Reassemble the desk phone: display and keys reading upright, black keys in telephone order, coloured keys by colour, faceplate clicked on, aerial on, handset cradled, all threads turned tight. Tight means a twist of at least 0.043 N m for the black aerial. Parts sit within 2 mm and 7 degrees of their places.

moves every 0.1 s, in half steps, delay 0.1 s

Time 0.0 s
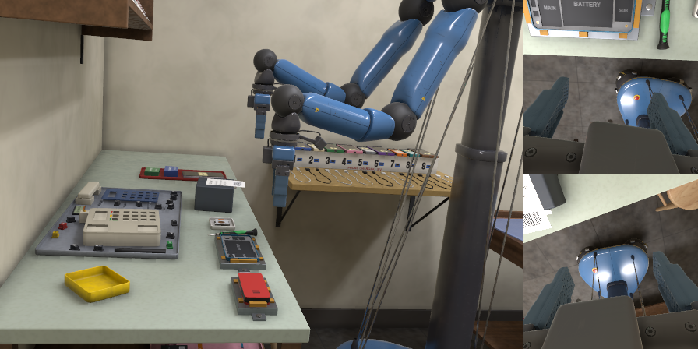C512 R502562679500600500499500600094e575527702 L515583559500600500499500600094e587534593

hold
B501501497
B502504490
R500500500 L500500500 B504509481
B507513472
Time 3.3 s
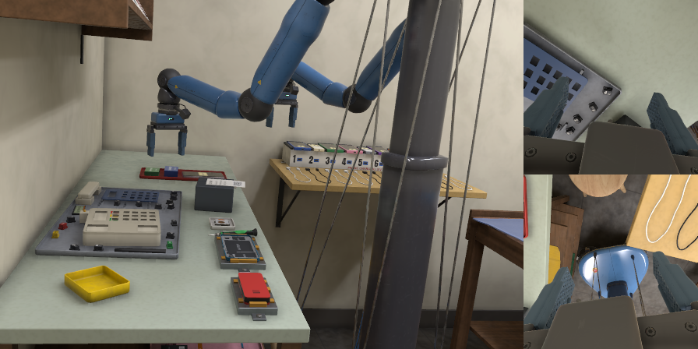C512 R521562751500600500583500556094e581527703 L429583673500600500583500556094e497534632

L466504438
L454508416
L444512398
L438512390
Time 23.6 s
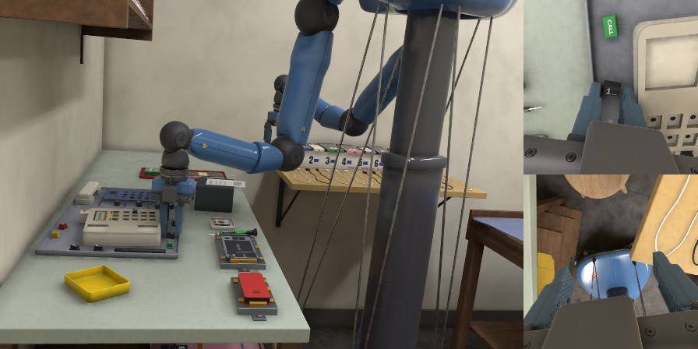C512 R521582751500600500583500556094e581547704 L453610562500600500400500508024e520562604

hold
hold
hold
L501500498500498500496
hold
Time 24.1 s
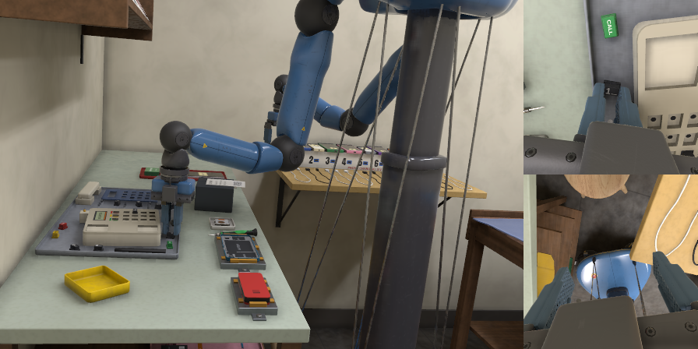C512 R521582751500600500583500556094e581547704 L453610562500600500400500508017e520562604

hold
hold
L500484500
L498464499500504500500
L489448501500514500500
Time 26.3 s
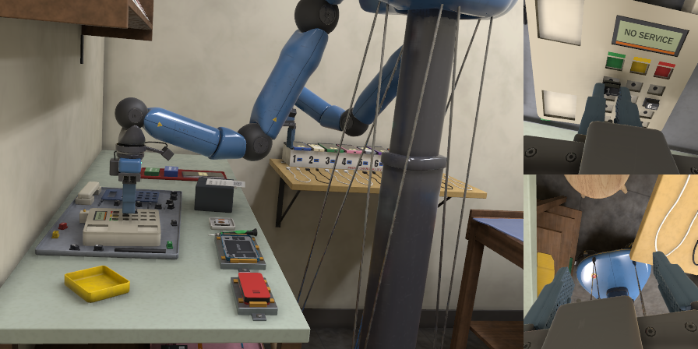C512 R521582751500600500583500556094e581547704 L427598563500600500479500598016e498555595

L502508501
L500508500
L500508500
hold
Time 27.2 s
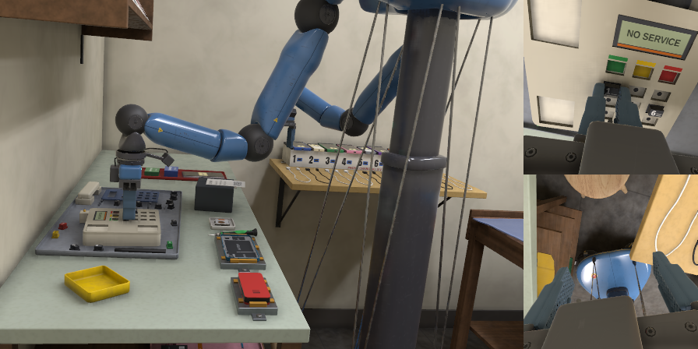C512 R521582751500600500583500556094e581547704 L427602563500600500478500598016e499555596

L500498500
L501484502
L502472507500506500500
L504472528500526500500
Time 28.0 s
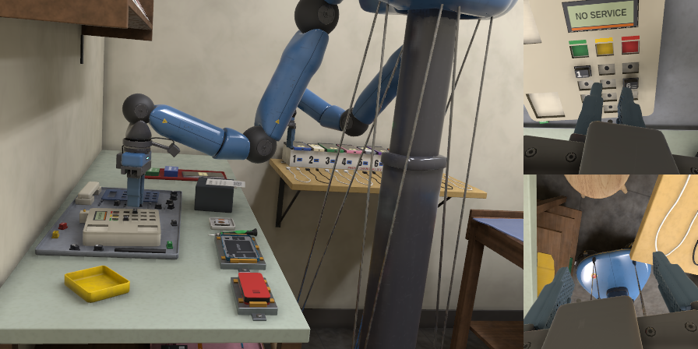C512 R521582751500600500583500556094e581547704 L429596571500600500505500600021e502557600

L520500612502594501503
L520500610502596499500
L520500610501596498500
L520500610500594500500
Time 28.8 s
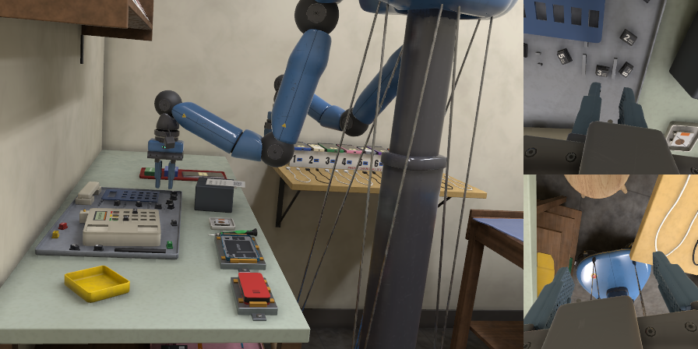C512 R521582751500600500583500556094e581547704 L438596623500600499600500500024e514561613

L507540548501540498500
L505542526500522500500
L502534507502508501500
L500518500
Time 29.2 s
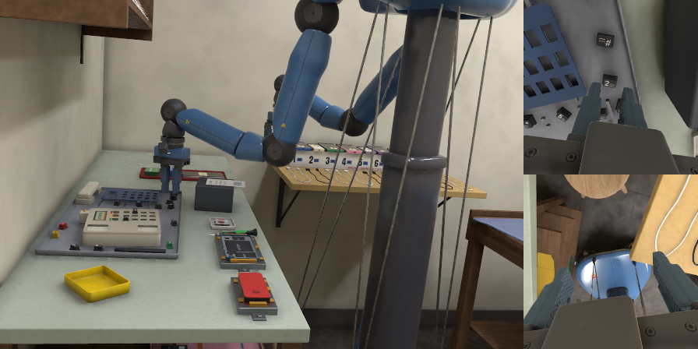C512 R521582751500600500583500556094e581547704 L440604635500600499594499467024e516561615

hold
hold
L500506500500494500500
L498514501500490500500
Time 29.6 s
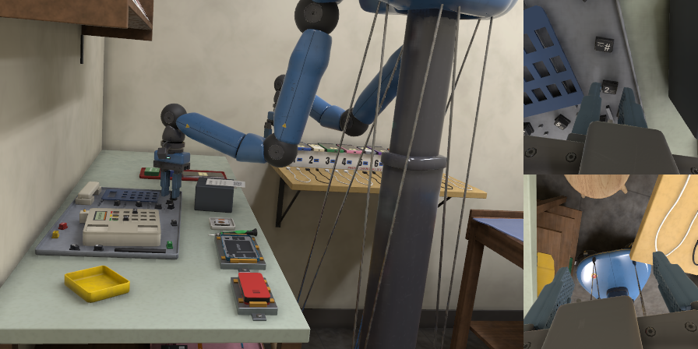C512 R521582751500600500583500556094e581547704 L440606635500600500594500466024e516561615

L498518501500492500500
L498516499500496500489
hold
hold
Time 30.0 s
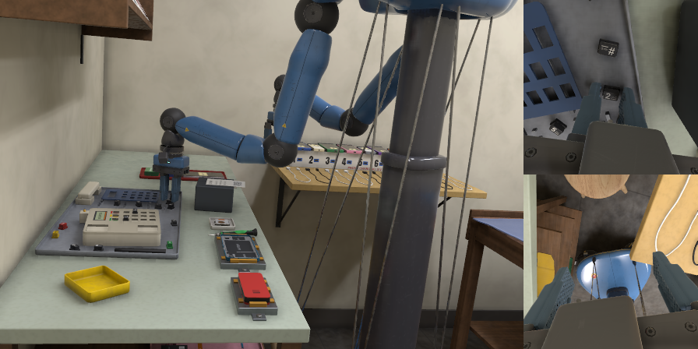C512 R521582751500600500583500556094e581547704 L440610635500600500596500471024e516561615

hold
L502500501
hold
L500500500
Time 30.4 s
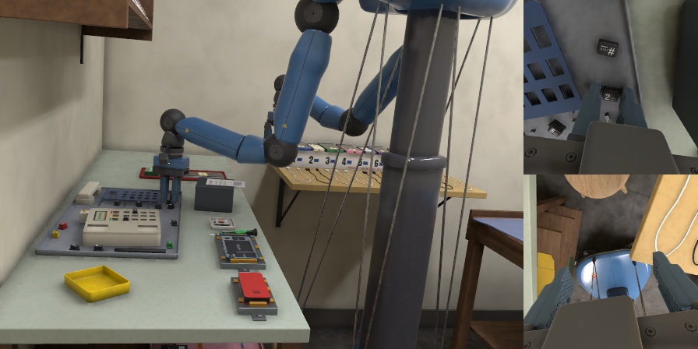C512 R521582751500600500583500556094e581547704 L440610635500600500596500472024e516561615

hold
L500496500
L501482498500500500496
L499468496500496500500
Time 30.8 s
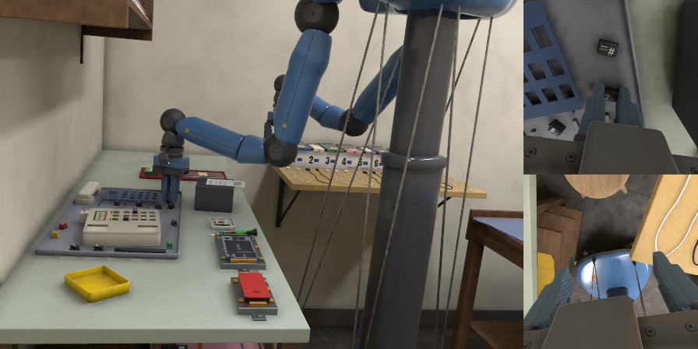C512 R521582751500600500583500556094e581547704 L440609635500600500596500472017e516561615

L494460477500480500500
L488458455500460500500
L484470433500438500500
L481484415500422500500
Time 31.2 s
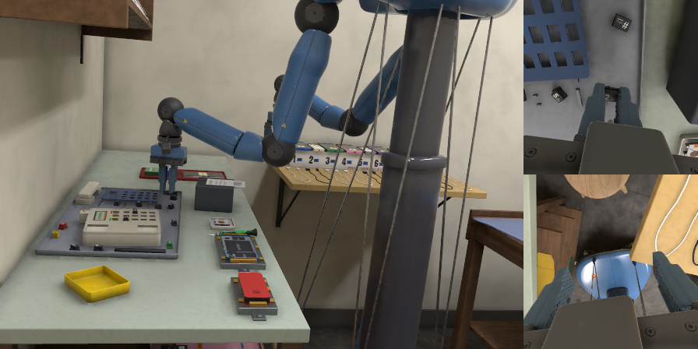C512 R521582751500600500583500556094e581547704 L438601628500600500600500494016e515561614

L477490402498412499500
L475492393498404499500
L474492390500400500500
L474492388500398500500
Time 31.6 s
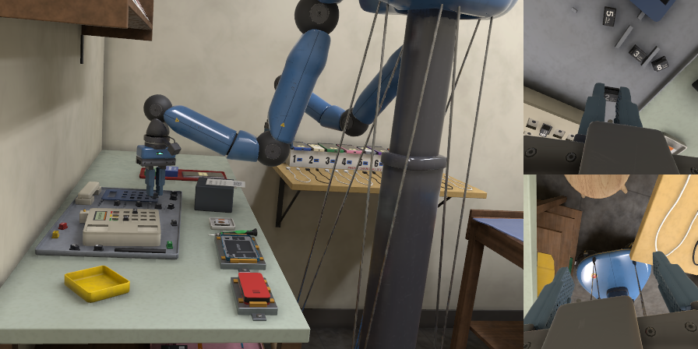C512 R521582751500600500583500556094e581547704 L433599608500600500585500552016e511560610

L472492390498400499500
L473492392498402499500
L476492397498406499500
L480496411498418499500
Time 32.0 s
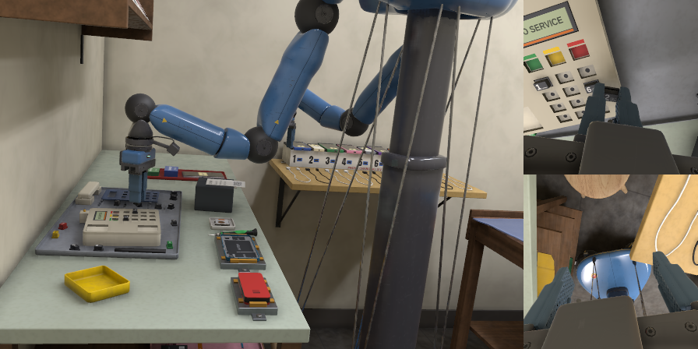C512 R521582751500600500583500556094e581547704 L427597581500600501515499599016e502558603

L486504440498444499500
L492512469498472501500
L497510489499488502500
hold
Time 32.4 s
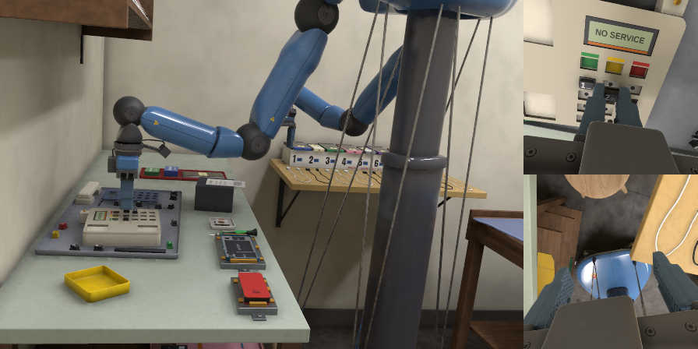C512 R521582751500600500583500556094e581547704 L424598569500600500478500598016e497555598

hold
hold
L500508500
L501514502500502500500
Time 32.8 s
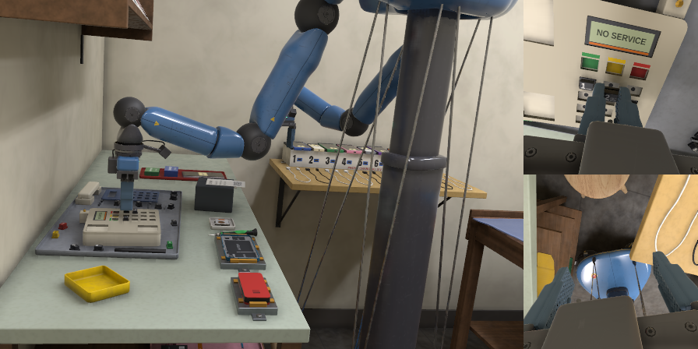C512 R521582751500600500583500556094e581547704 L424599569500600500478500598016e497555597

L501514502
L500510500
L500508500
L500508500
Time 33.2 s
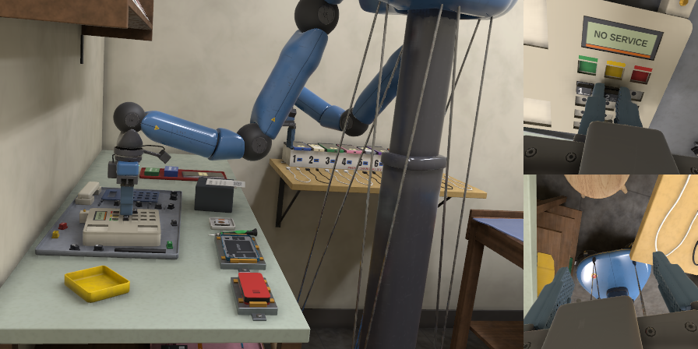C512 R521582751500600500583500556094e581547704 L424602570500600500479500598016e498555598

hold
hold
L500500500500500500510
L500500500500500500505
hold
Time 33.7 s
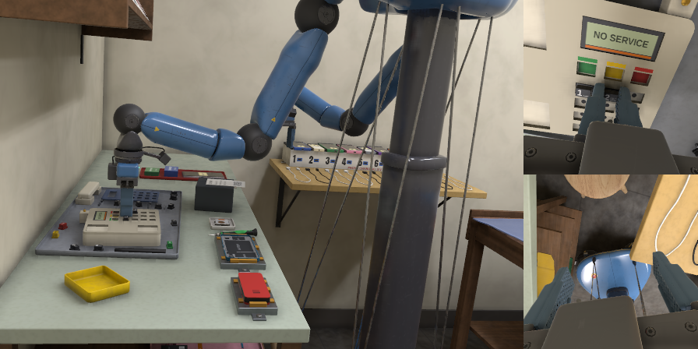C512 R521582751500600500583500556094e581547704 L424603570500600500479500598016e498555598

hold
L500498500
L502484501
L503470505500504500500
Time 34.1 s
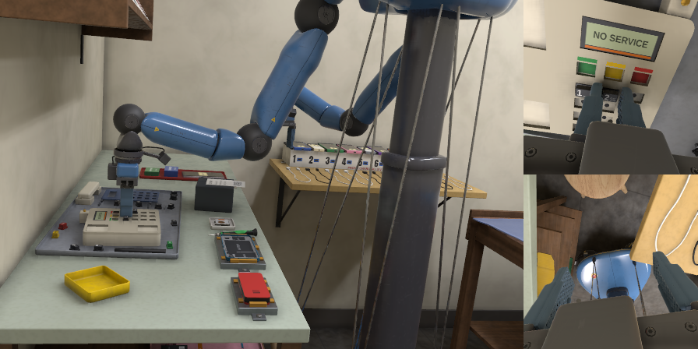C512 R521582751500600500583500556094e581547704 L424602570500600500479500598021e498555598

L505466524500522500500
L508470544500542500500
L513482564500560500500
L516492582500574500500
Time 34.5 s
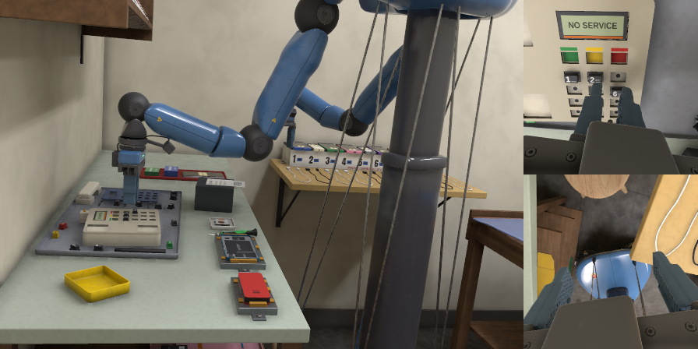C512 R521582751500600500583500556094e581547704 L425595577499600500502500600021e499556600

L519496593501584498500
L521498600500590500503
L520500602500594500500
L521502600500592500500
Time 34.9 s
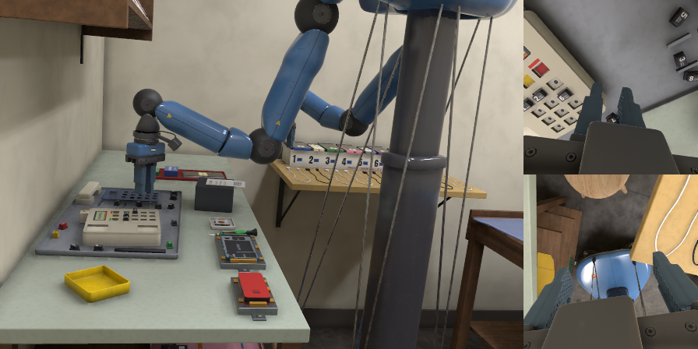C512 R521582751500600500583500556094e581547704 L430595598500600500563500578022e505559607

L520506589500584500500
L516512575501572498500
L512530560502556499500
L509546542502540501500
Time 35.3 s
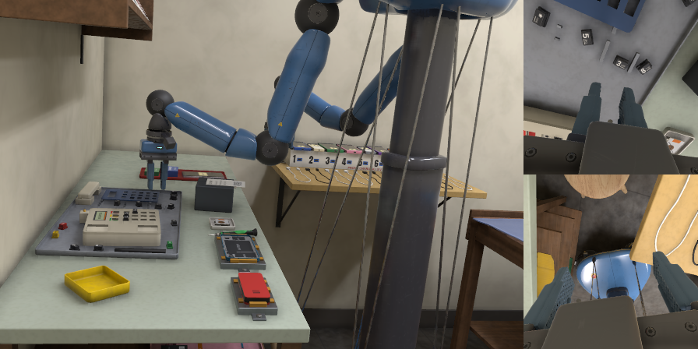C512 R521582751500600500583500556094e581547704 L433597617500600499596500527024e510560612

L504546522502522501500
L502536507
L500518500
L500504500
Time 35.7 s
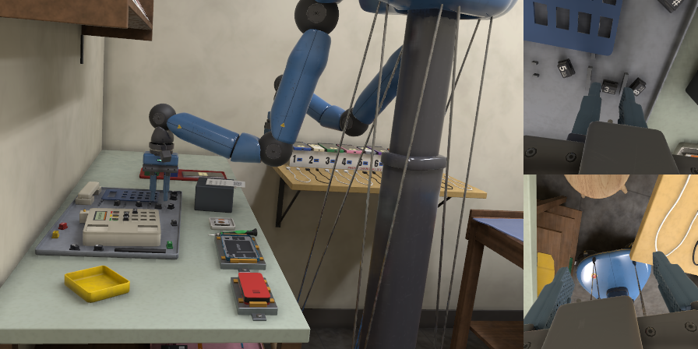C512 R521582751500600500583500556094e581547704 L435606621500600500599500513024e513561613

hold
hold
L498506499500506500500
L498514501500510500500
L498516501500508500500
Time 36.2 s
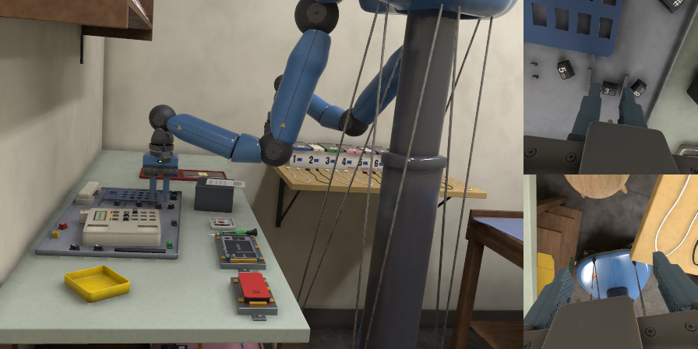C512 R521582751500600500583500556094e581547704 L434606621500600500599500513024e513561613

L500516500500502500489
hold
hold
hold
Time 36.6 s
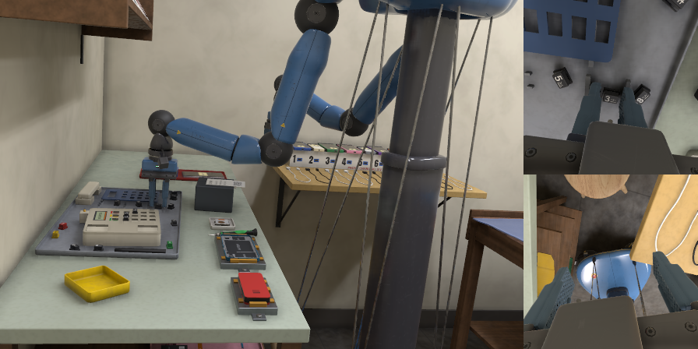C512 R521582751500600500583500556094e581547704 L434610621500600500600500509024e513561613

hold
hold
L500498500
L501484498500500500496
L499466496500496500500
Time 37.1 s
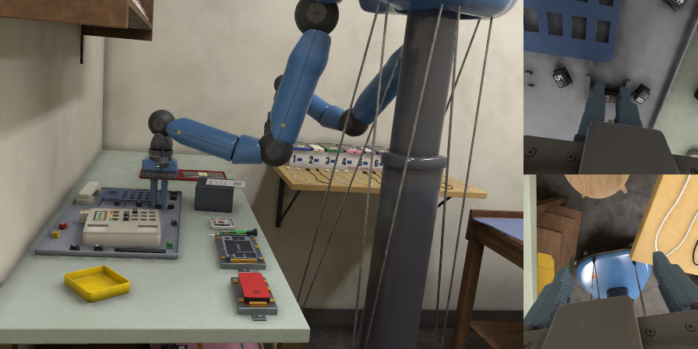C512 R521582751500600500583500556094e581547704 L434610621500600500600500509017e513561613

L494458479500478500500
L488460461500458500500
L485470444500438500500
L483482430498424499500
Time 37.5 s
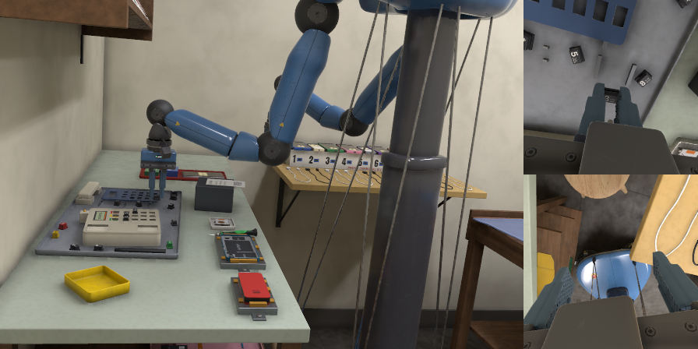C512 R521582751500600500583500556094e581547704 L433602617500600501597500525016e511560612

L478488419498412499500
L476490412500404500500
L477490408500400500500
L476490410500400500500
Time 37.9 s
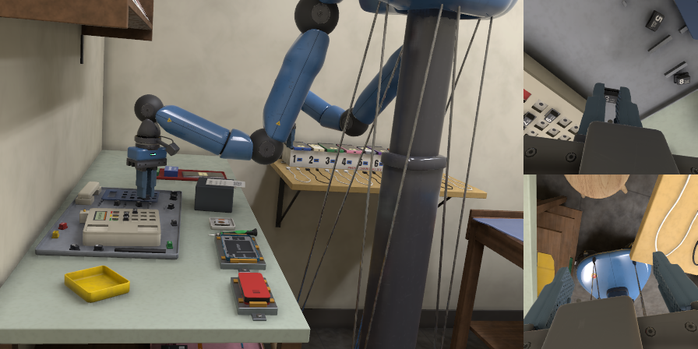C512 R521582751500600500583500556094e581547704 L429599602500600500568500574016e505559608

L477490414500406500500
L480494425498418499500
L487504450498444499500
L493512473500468500500
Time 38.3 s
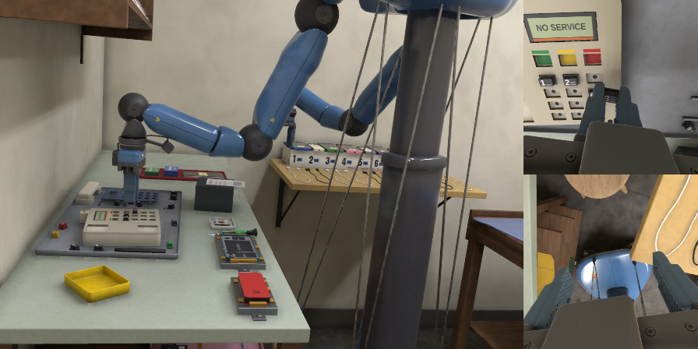C512 R521582751500600500583500556094e581547704 L423597580500600500493500600016e498556601

L497508489
L501502498
L502500501498500501500
hold
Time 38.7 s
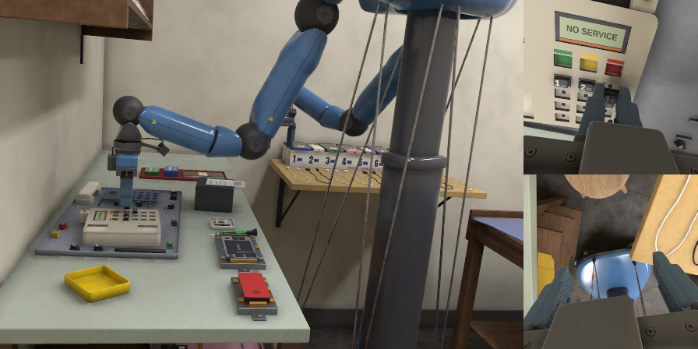C512 R521582751500600500583500556094e581547704 L422599577500600500479500598016e497555600

L500500500500500500500
hold
L500506500
L500514500
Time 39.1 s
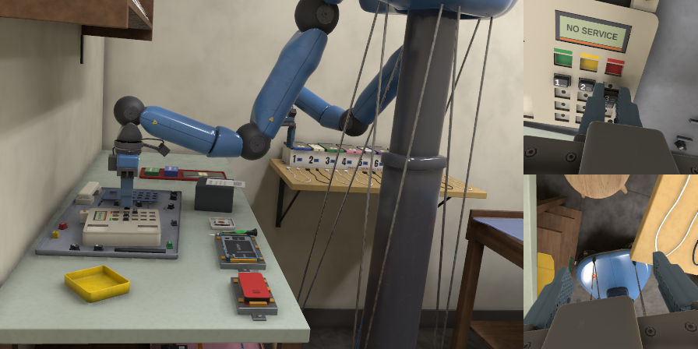C512 R521582751500600500583500556094e581547704 L422599577500600500478500598016e497555600

L500514500
L500510500
L500508500
L500508500
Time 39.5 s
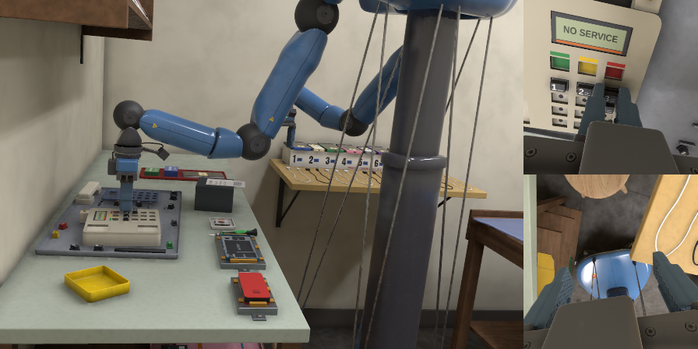C512 R521582751500600500583500556094e581547704 L422601577500600500478500598016e497555600

hold
hold
L500500500500500500510
L500500500500500500505
hold
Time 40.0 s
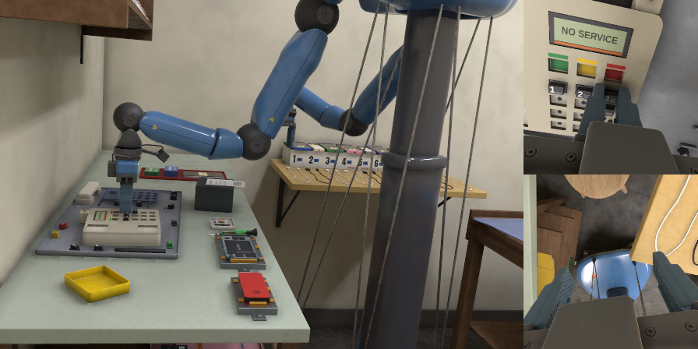C512 R521582751500600500583500556094e581547704 L422602577500600500478500598016e497555600

hold
hold
hold
L501498498
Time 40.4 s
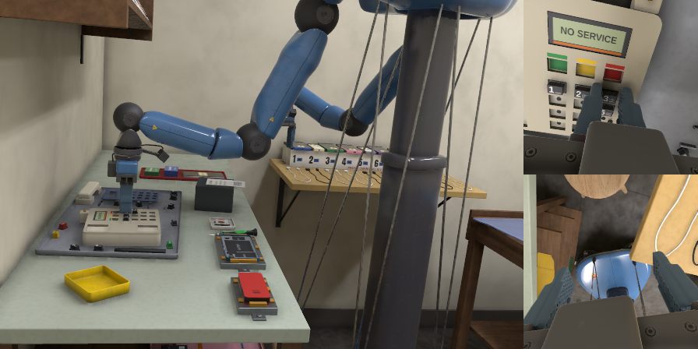C512 R521582751500600500583500556094e581547704 L422603577500600500478500598021e497555600

L502484501
L502470509500504500500
L509464542500516500500
L517466578500530500500
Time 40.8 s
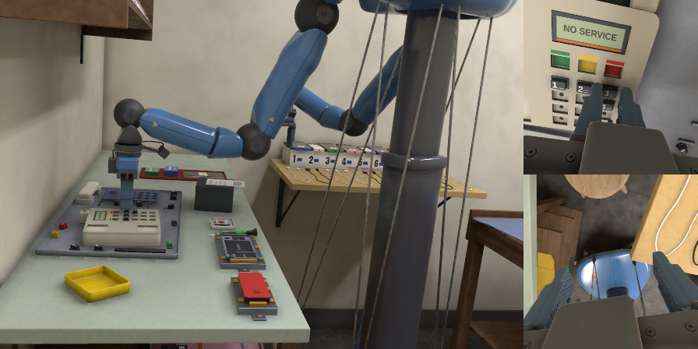C512 R521582751500600500583500556094e581547704 L422599577500600500480500598021e497555600

L522480604500542500500
L524494617501548498500
L525500622501548498500
L525502622502548501503
